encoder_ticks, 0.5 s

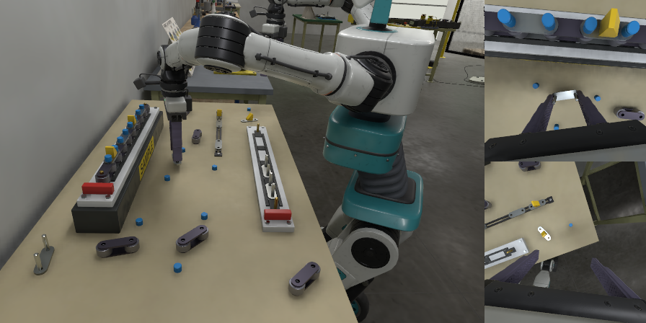R joints 133 48 -122 100 -63 88 -137, 449 -269 187, 0 0 -100, 0 -100 0, 128. L joints 113 45 -123 92 -74 73 -98, 504 274 46, 1 -1 -100, 67 -75 1, 58. Torso joints 340. Base. Camera -28 985 479, 37 -81 -46, -90 -44 5
3558,2598,665,3181,1331,3053,491,128,3331,2556,650,3090,1208,2882,931,58,340,0,0,2048

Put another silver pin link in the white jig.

3558,2598,665,3182,1330,3052,491,128,3371,2479,682,3244,1216,2873,1096,46,340,0,0,2048
